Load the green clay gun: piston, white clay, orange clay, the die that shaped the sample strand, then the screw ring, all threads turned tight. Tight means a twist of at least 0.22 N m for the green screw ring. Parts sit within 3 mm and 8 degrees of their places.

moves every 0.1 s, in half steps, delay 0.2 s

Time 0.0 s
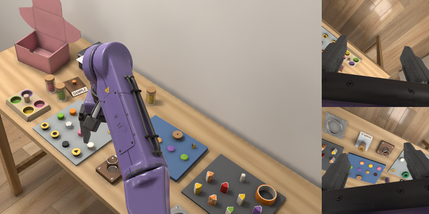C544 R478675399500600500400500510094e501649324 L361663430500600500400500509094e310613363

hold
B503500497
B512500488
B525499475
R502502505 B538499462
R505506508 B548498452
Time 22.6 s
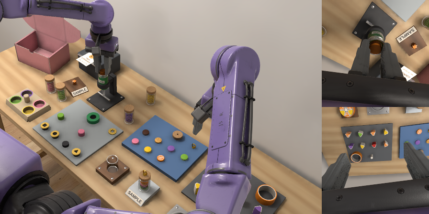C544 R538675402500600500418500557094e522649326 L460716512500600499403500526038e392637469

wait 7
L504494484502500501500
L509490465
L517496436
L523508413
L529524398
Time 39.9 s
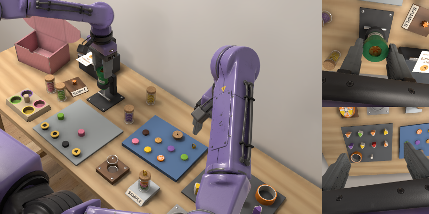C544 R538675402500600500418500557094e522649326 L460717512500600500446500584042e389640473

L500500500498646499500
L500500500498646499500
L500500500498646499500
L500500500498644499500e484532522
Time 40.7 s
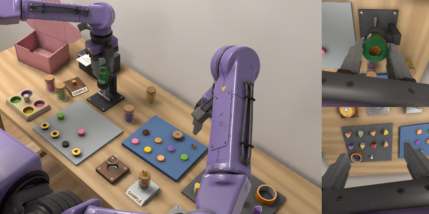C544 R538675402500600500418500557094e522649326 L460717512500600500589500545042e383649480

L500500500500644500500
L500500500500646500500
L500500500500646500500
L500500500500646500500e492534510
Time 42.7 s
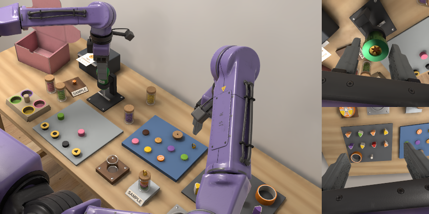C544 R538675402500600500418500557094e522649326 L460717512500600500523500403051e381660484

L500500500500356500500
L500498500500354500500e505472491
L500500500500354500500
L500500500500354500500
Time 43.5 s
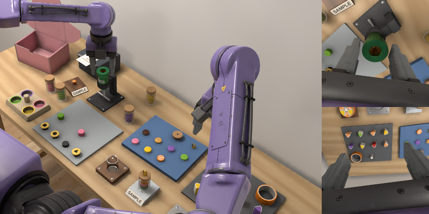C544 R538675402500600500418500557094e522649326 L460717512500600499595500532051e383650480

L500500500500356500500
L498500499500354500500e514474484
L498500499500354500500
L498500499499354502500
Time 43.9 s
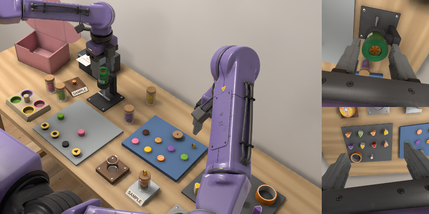C544 R538675402500600500418500557094e522649326 L460717512500600499549500587051e385645477

L500500500499354502500
L500498500499354502500
L500498500499356502500e520480475
L500498500500356500500
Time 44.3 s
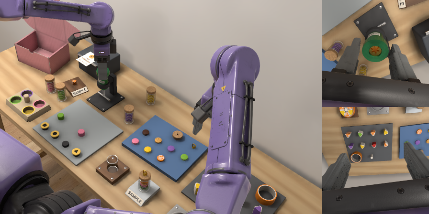C544 R538675402500600500418500557094e522649326 L460717512500600499468501595051e389641473

L500500500500356500500
L500500500502354501500
L500500500499354502500e522486474
L500498500499354502500
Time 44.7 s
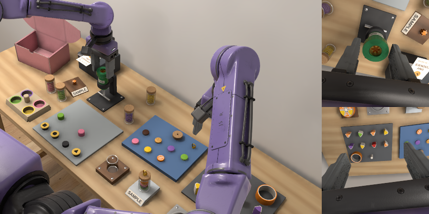C544 R538675402500600500418500557094e522649326 L460717512500600500405500530051e392637469

L500500500500354500500
L500500500500356500500
L498500499500356500500
L498500499499356502500
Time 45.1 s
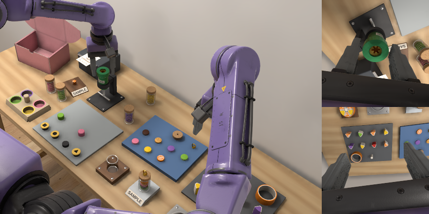C544 R538675402500600500418500557094e522649326 L460717512500600499409500458051e396635464

L500500500499354502500
L499500502501354503500e522500476
L500500500502380501500
L500498500500424500500
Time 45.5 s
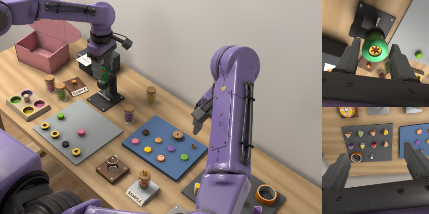C544 R538675402500600500418500557094e522649326 L460717512500600499480499402051e401635460

hold
hold
hold
hold
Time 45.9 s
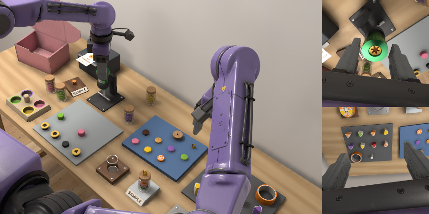C544 R538675402500600500418500557094e522649326 L460717512500600499503499400051e402635458

L498500499502500501485
hold
hold
hold
L498500499500526500492
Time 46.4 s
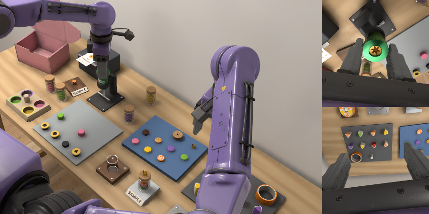C544 R538675402500600500418500557094e522649326 L460717512500600500503500400042e402634458

L498500499500570500500
L498500499500612500500
L498500499500638500500
L500500500500644500500
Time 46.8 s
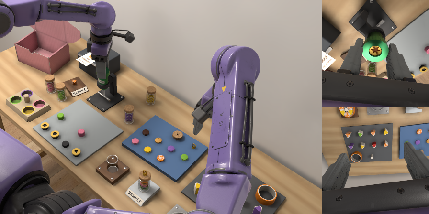C544 R538675402500600500418500557094e522649326 L460717512500600500464500407042e400635460

L500500500498646499500
L500500500499646497500
L500500500499646497500
L500500500499646497500e471512534
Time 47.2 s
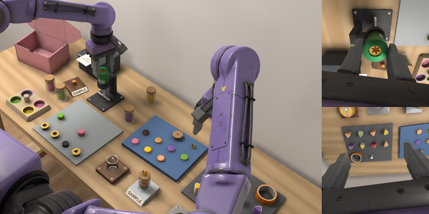C544 R538675402500600500418500557094e522649326 L460717512500600500407500465042e397635464

L500500500499646497500
L500500500499646497500
L500500500499646497500
L500500500499644497500e474520531
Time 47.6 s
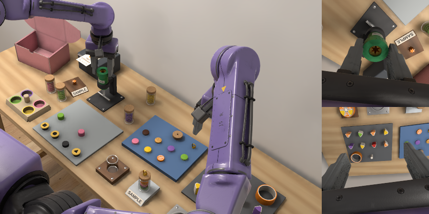C544 R538675402500600500418500557094e522649326 L460717512499600500411500546042e392637469

L500500500499644497500
L500500500499644497500
L500500500498646499500
L500500500498646499500e480530527
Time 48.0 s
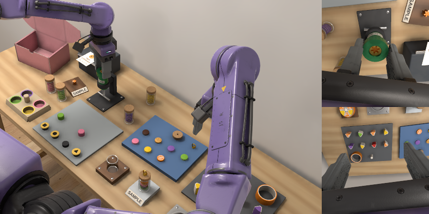C544 R538675402500600500418500557094e522649326 L460717512500600500464500593042e388640473

L500498500498646499500
L500498500498646499500
L500498500498646499500
L500498500498646499500e486532520
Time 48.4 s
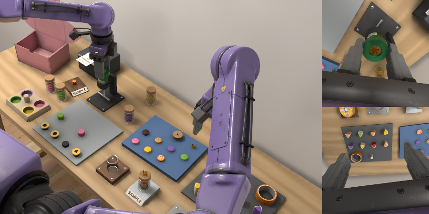C544 R538675402500600500418500557094e522649326 L460717512500600500555500584042e385645477

L501498498498646499500
L501498498498644499500
L501498498500644500500
L501498498500646500500e491532514
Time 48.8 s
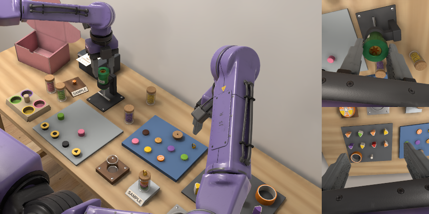C544 R538675403500600500418500557094e522649326 L460717512500600499599500515042e383650480

L500498500500646500500
L500498500500646500500
L500498500501646498500e491532512
L500498500499646497500
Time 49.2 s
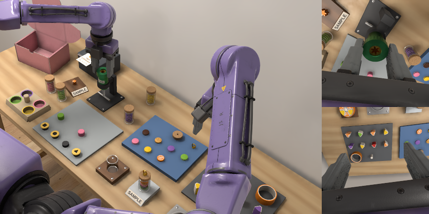C544 R538675403500600500418500557094e522649326 L460717512500600500584500445042e382655483

L500498500499646497500
L498498499498620499500
L498498499498576499500
hold
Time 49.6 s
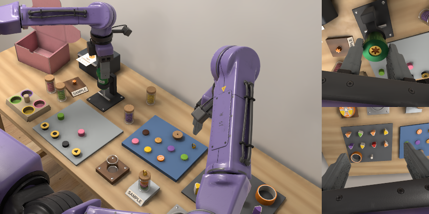C544 R538675402500600500418500557094e522649326 L460717512500600500511500401042e381660484

hold
hold
hold
L500498500498500499510
L500498500498500499509
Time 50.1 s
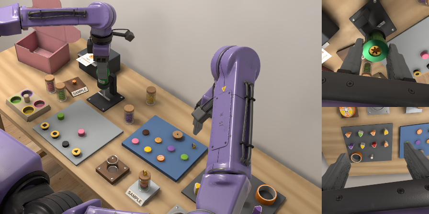C544 R538675402500600500418500557094e522649326 L460717512500600500503500400042e381660484

hold
hold
L500500500500474500500e497504501
L498500499500430500500
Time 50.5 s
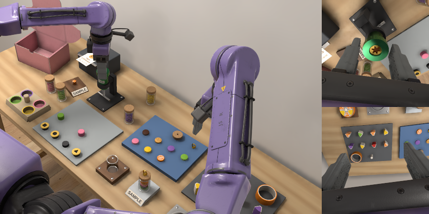C544 R538675402500600500418500557094e522649326 L460717512500600499503499400051e381660484

L498500499500388500500
L498500499499364502500
L501498498499356502500e508470490
L500498500499354502500
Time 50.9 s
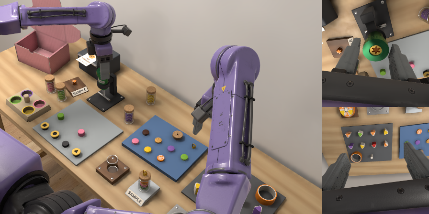C544 R538675402500600500418500557094e522649326 L460717512500600499559499419051e381658484

L500500500502354501500
L500500500502354501500
L500500500500356500500e509470486
L500498500500356500500
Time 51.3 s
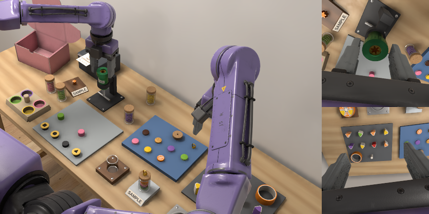C544 R538675402500600500418500557094e522649326 L460717512500600500600500491051e382652482

L500498500500356500500e509476486
L500498500499354502500
L498500499499354502500
L500500500499354502500
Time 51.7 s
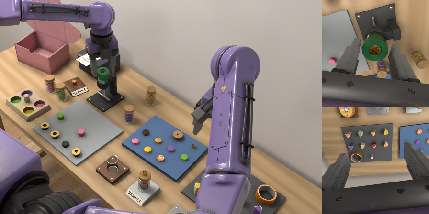C544 R538675402500600500418500557094e522649326 L460717512500600500581500559051e384648479

L500498500500354500500e513474481
L500498500500354500500
L498500499500354500500
L498500499499356502500
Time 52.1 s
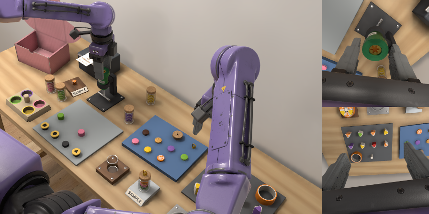C544 R538675402500600500418500557094e522649326 L460717512500600499499501600051e387643476

L500500500499356502500
L500498500500356500500e522480476
L500500500500354500500
L500500500500354500500
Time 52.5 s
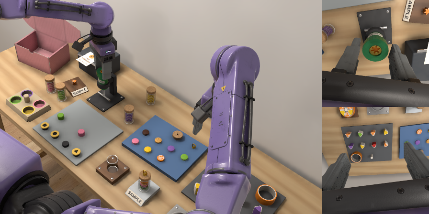C544 R538675402500600500418500557094e522649326 L460717512500600499433500574051e390639471

L500500500499354502500
L500498500499354502500
L500500500499354502500e522490474
L500500500502356501500
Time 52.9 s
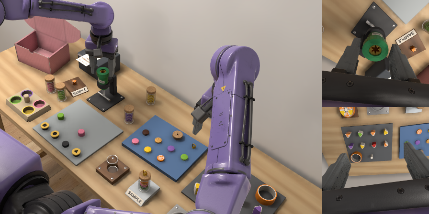C544 R538675402500600500418500557094e522649326 L460717512500600499400500499051e394637467

L500500500502356501500
L498500499502356501500
L500498500500354500500
L500498500500354500500
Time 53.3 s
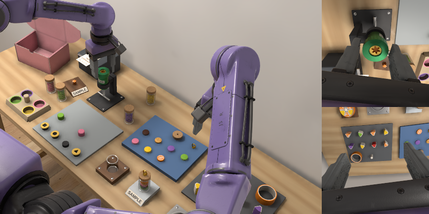C544 R538675402500600500418500557094e522649326 L460717512500600500442500419051e398635462

L500500500500380500500
L500500500500424500500
hold
hold
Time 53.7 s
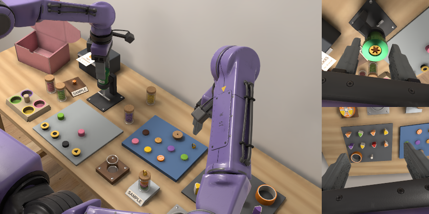C544 R538675402500600500418500557094e522649326 L460717512500600500499500400051e402635458

hold
hold
L498500499500500500485
hold
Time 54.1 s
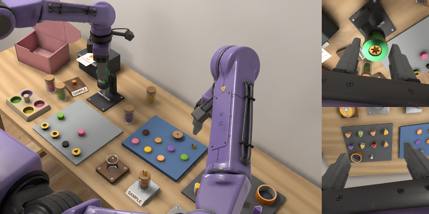C544 R538675402500600500418500557094e522649326 L460717512500600500503500400048e402635457

hold
hold
L498500499500526500492
L498500499500570500500e485500518
L498500499500612500500
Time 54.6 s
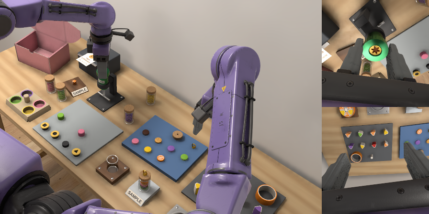C544 R538675402500600500418500557094e522649326 L460717512500600500501500400042e402634458

L498500499500636500500
L498500499500644500500
L500500500500644500500
L500500500498644499500
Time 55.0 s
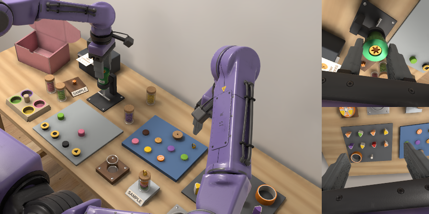C544 R538675402500600500418500557094e522649326 L460717512500600500446500416042e399635462

L500500500498644499500e471512534
L500500500498646499500
L500500500498644499500
L500500500499644497500
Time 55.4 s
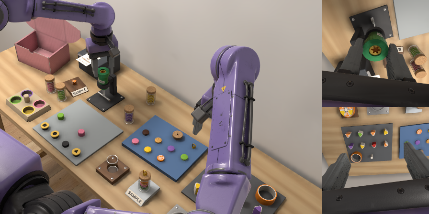C544 R538675402500600500418500557094e522649326 L460717512500600500400500494042e394636467

L500500500499644497500
L500500500499644497500
L500500500499644497500e476524532
L500500500499644497500
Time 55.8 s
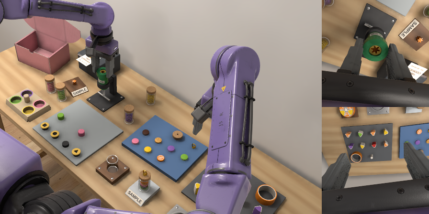C544 R538675402500600500418500557094e522649326 L460717512499600500428500570042e391639471

L500498500498644499500
L500498500498644499500
L500498500498644499500
L500498500498646499500e480532525
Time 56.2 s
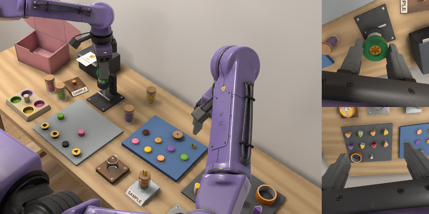C544 R538675402500600500418500557094e522649326 L460717512499600500503500600042e387642475

L500498500498646499500
L501498498498644499500
L501498498498644499500
L501498498498644499500e489532517
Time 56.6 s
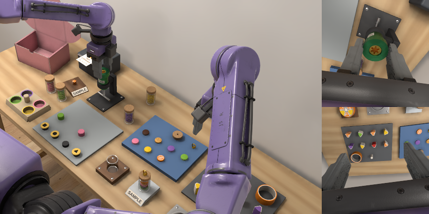C544 R538675402500600500418500557094e522649326 L460717512500600500576500565042e384647479

L501498498500644500500
L501498498500644500500
L500498500500644500500
L500498500500646500500e493534512
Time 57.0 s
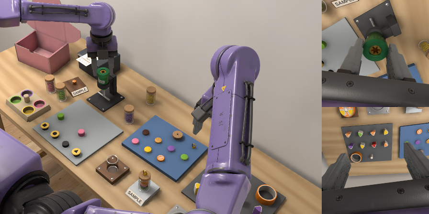C544 R538675403500600500418500557094e522649326 L460717512500600500600500498042e382652482

L500498500500646500500
L498498499498638499500
L498498499498624499500
L498498499498600499500
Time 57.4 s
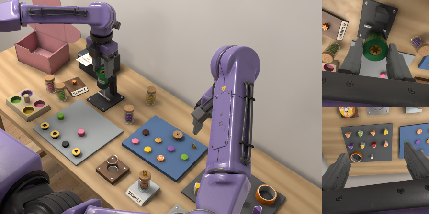C544 R538675402500600500418500557094e522649326 L460717512500600500558500419042e381657483

L498498499498576499500e496520505
L500498500498554499500
L500498500498538499500
L500498500498524499500
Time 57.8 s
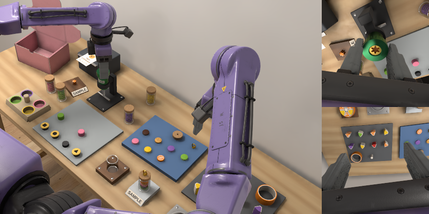C544 R538675402500600500418500557094e522649326 L460717512499600500512500401042e381660484

hold
hold
hold
L498498499500508500500
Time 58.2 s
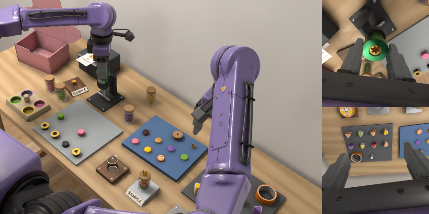C544 R538675402500600500418500557094e522649326 L460717512500600500501500400042e381661484

L498498499500514500500
L498498499498516499500
L498498499498514499500
hold
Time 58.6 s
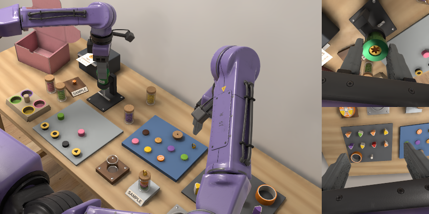C544 R538675402500600500418500557094e522649326 L460717512500600500497500400042e381661484

L498498499500506500500
hold
hold
hold
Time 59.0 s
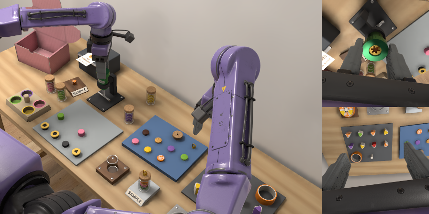C544 R538675402500600500418500557094e522649326 L460717512500600500493500400042e380661485

L498498499500502500515
hold
hold
hold
L502486501
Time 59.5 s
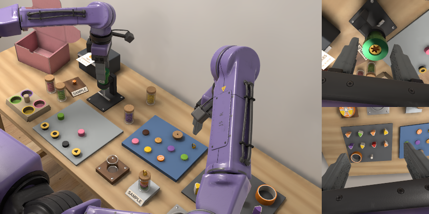C544 R538675402500600500418500557094e522649326 L460717512500600500492500400057e380661485

L500462500
L496434494
L487414484
L477412475e473458499
L469424467
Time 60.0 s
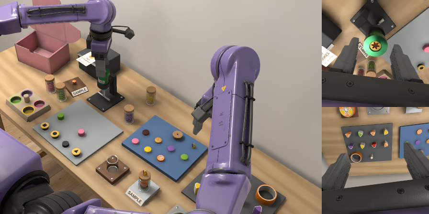C544 R538675402500600500418500557094e522649326 L459709511500600500492500400057e380657484

L471446470
L479468477
L488484487
hold
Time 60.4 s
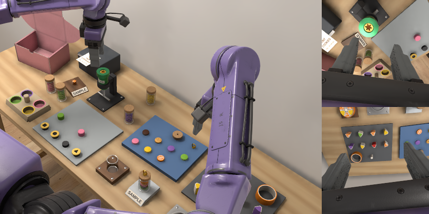C544 R538675402500600500418500557094e522649326 L455698506500600500492500400057e374651484

hold
hold
hold
hold
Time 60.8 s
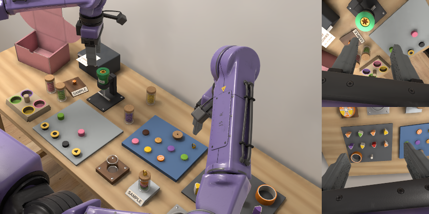C544 R538675402500600500418500557094e522649326 L454697506500600500492500400057e373651484

hold
hold
hold
hold
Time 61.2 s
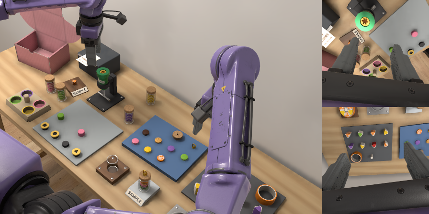C544 R538675402500600500418500557094e522649326 L454697506500600500492500400057e373651484

hold
hold
hold
hold
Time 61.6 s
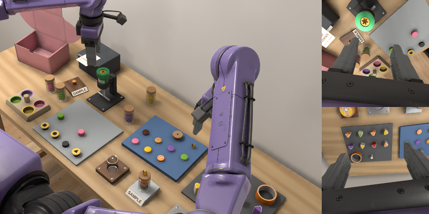C544 R538675402500600500418500557094e522649326 L454697506500600500492500400057e373651484

done
